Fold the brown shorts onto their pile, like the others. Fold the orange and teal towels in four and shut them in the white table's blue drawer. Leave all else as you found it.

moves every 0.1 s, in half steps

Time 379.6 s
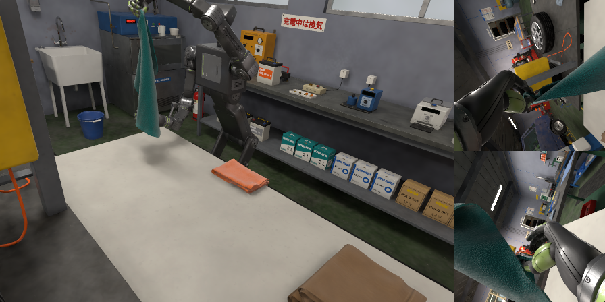C528 R409632582482453414402500521046t515516624i521577625m504578626r488579622l473581610e450655691 L414520579533544416594493534000t516453621i521445625m504445624r488450622l473448609e489519607

hold
hold
hold
hold
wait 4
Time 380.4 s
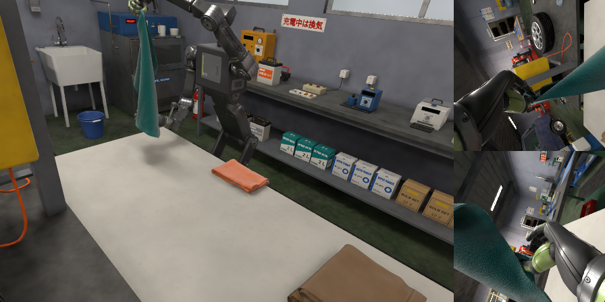C528 R409632582482453414402500521046t515516624i521577625m504578626r488579622l473581610e450655691 L414520579533544416594493534000t516453621i521445625m504445624r488450622l473448609e489519607

hold
hold
R504498502t500502500i500498500m500497500r500498500l500499500
R506498501t501505500i500497500m500498500r500493500l500493500
R508496501t502520496i500490498m500494498
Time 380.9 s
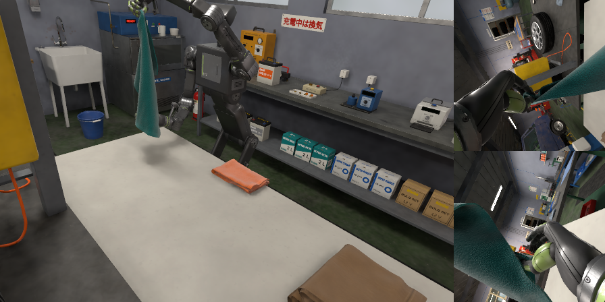C528 R409632582482453414402500521043t515518624i521576625m504576625r488576622l473578610e451655691 L414520579533544416594493534000t516453621i521445625m504445624r488450622l473448609e489519607

R508496501t500504500i500495500m500495500r500495500l500497500
R508496501t499501501i500497501m500496501r500496500l500497500
R507496499t499498502i500498501m500496501r500495500l500496500
R507496499i500496500m500495500
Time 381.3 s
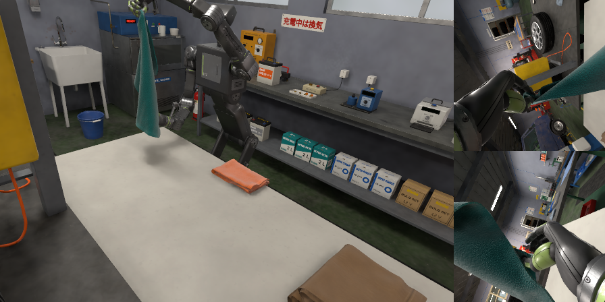C528 R410631582482453414402500521030t515525624i521569626m504570626r488569622l473572610e452655691 L414520579533544416594493534000t516453621i521445625m504445624r488450622l473448609e489519607

R507498502t501508498i500494499m500496499r500494500l500493500
R507498502t502522493i499487497m500493498r500494500l500493500
R508496501t500503500i500496500m500495500r500495500
R508496501t499497502i500499501m500496501l500497500e496498498
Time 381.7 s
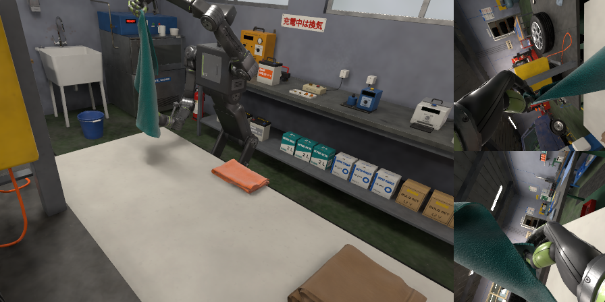C528 R411631582482453414402500521006t516540621i520559624m504563624r488562622l473565610e452655691 L414520579533544416594493534000t516453621i521445625m504445624r488450622l473448609e489519607

R507496499t499494503i501500501m500497501r500496500l500495500e490498498
R507498499t499500501i500497500m500495500e493500498
R507498499t500503500i500496500m500494499r500495500l500494500e500500497
R508498501t500504500i500496500m500495500r500495500l500494500e502500496
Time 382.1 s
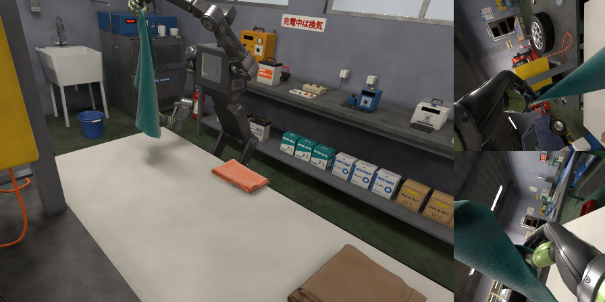C528 R413631582482453414402500521010t515534624i521559625m504559625r488558622l473560610e451655691 L414520579533544416594493534000t516453621i521445625m504445624r488450622l473448609e489519606

R508498501t500504500i500496500m500495500r500495500l500494500e502500496
R506498501t500504500i500496500m500495500r500495500l500494499e500500497
Rt500504500i500496500m500495500r500495500l500494499e500500497
Rt500505500i500495500m500494500r500494500
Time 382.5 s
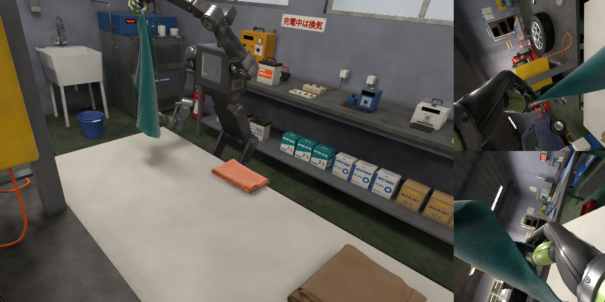C528 R414631582482453414402500521001t515537625i521554626m504553626r488551622l472551609e452655691 L414520579533544416594493534000t516453621i521445625m504445624r488450622l473448609e489519607

R503498500t500506499i500494499m500494499
Rt500503499i500493498
Rt501517495i499492497m501493497
Rt503534485i498484493m502489494
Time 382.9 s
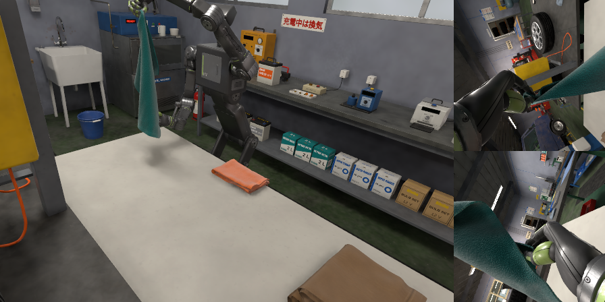C528 R414631582482453414402500521000t515536625i522551626m503550627r488547622l472549609e452655691 L414520579533544416594493534000t516453621i521445625m504445624r488450622l473448609e489519607

Rt506547472i497476487m502486491
Rt506547471i497474486m502485491
hold
hold
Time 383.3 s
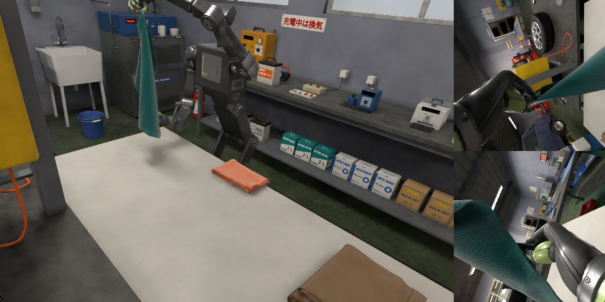C528 R414631582482453414402500521000t516541625i521552626m503548625r488547622l472549609e452655691 L414520579533544416594493534000t516453621i521445625m504445624r488450622l473448609e489519607

Ri497473486m502487493
hold
hold
Rm501487492
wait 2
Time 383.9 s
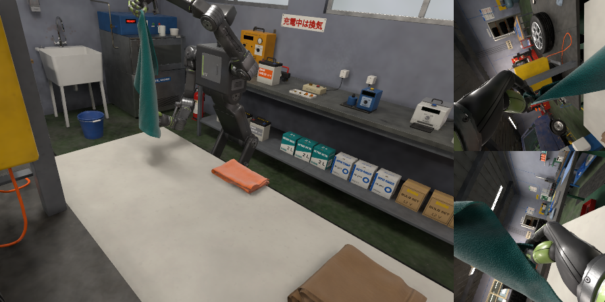C528 R414631582482453414402500521000t517541625i522552626m504547626r488547622l472549609e452655691 L414520579533544416594493534000t516453621i521445625m504445624r488450622l473448609e489519607

hold
hold
hold
R490490498501498502500 L507498497503500503500
R478480495502494506500 L514498492508500507500
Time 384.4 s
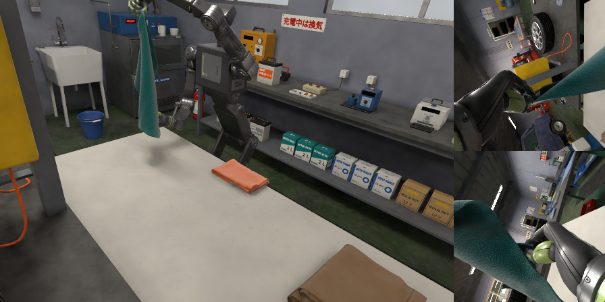C528 R413630582482453413402500520000t517541625i522552626m504547625r488547622l472549609e451655691 L414520578533545417594494534000t516453621i521445625m504445624r488450622l473448609e490519606

R467472494503490507500 L518498488512500508500
R461466493505486509500 L522500482515502509500
R459460494506486513500 L527502479517502512500
R458456495507484515500 L530502476518502513500
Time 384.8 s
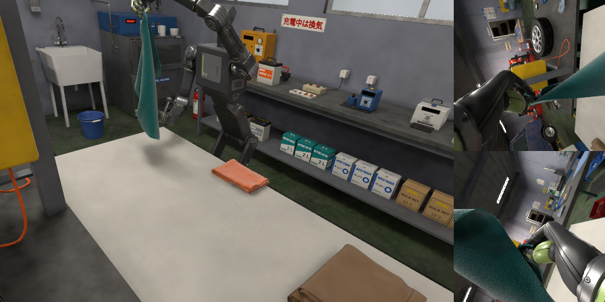C528 R405623580494456411401491511000t517541625i522552626m504547625r488547622l472549609e442654692 L418521575528556422595497532000t516453621i521445625m504445624r488450622l473448609e495518599

R459456500506484513500 L531500475518502513500
R461454503506484513500t505544472 L534502472520502515500
R464452506508486514500e440478518 L539504472523502515500
R467450506510486515500e441476516 L543504471524500517500
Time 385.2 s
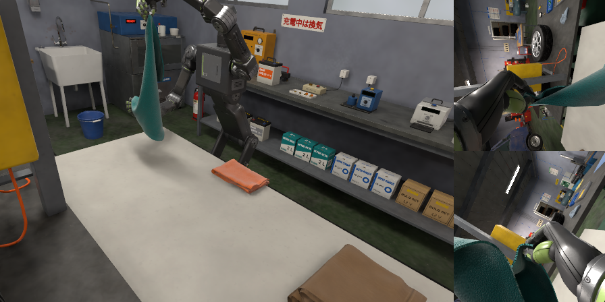C528 R396614580509461408402481499000t517542624i522553626m504547625r488547622l472549609e429650696 L425522569520570431595503531000t515453621i521445625m504445624r488450622l473448609e504519588

R469448507510486515500 L546504471525500518500
R469448509508486514500 L547506470527502517500
R474448513508486514500 L547508472527502517500
R477450516510488515500 L546508474525500518500e556522455
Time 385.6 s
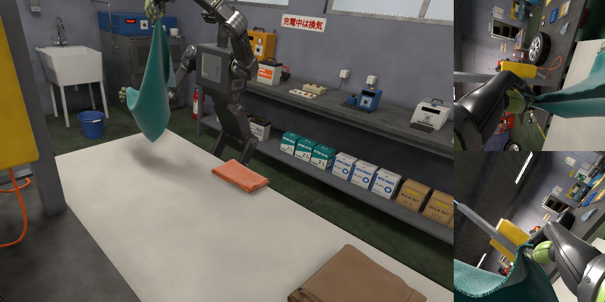C528 R390603582523469408405470486000t517542624i522553626m504547625r488547622l472549609e418645700 L434525563509584446595509531000t515453621i521445625m504445624r488450622l473448609e516523576

R481450518511488517500 L545510476523500520500e559524458
R483448521511490517500e454468522 L545514479523500520500
R486450524513490516500e440454530 L545518479523500520500
R489448524513490516500e428434538 L543518481522500521500
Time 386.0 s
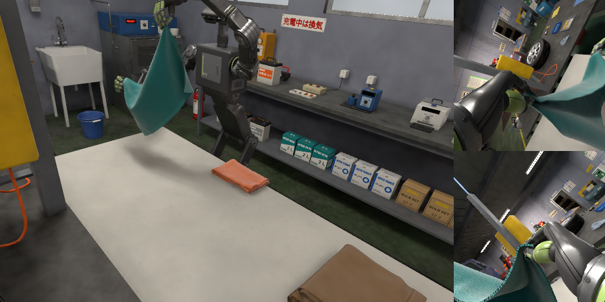C528 R387593586534481408411461476000t517543624i522553626m504547625r488547622l472549609e407637706 L443528558496593462593518533000t515453621i521445625m504445624r488450622l473448609e529529567

R489448524511490517500e427422540 L543520483522498521500
R488448527514490517500e436416541 L543522486522498521500
R492448532517490517500e438402547 L541528487521500519500
R496446537519492521500i496471485e443388554 L540530489521498519500
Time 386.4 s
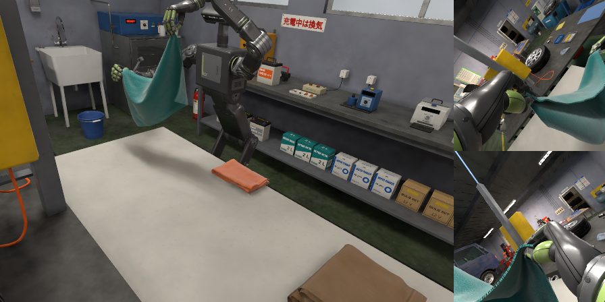C528 R384583592542496409419453465000t517543624i522553626m504547625r488547622l472549609e392617716 L451534555481596478589527538000t515453621i521445625m504445624r488450622l473448609e543539560

R498448542519492521500e457386555 L538532490521498519500
R500448548520492522500 L536532494519498521500
R502454547520494522500 L531534501518498519500
R502456547520496522500 L525532506515498519500
